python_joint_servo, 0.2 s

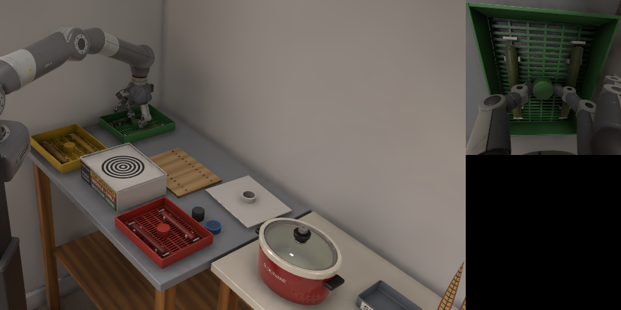R joints 20 79 -14 39 -2 73 -94, 752 -309 33, 3 4 -100, 75 66 5, 33, tips 0 -30 175, 30 116 164, 0 26 178, -30 117 164. Torso joints 897. Base. Camera -1216 -614 1085, 86 -4 -51, 1 -99 10
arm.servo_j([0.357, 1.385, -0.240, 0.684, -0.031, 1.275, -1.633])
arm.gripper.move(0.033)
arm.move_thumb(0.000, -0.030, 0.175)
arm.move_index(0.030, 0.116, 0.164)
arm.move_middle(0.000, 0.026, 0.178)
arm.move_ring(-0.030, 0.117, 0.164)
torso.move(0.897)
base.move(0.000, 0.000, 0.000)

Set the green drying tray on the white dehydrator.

arm.servo_j([0.355, 1.370, -0.241, 0.699, -0.031, 1.275, -1.626])
arm.gripper.move(0.018)
arm.move_thumb(0.000, -0.004, 0.166)
arm.move_index(0.030, 0.110, 0.169)
arm.move_middle(0.000, -0.013, 0.159)
arm.move_ring(-0.030, 0.109, 0.170)
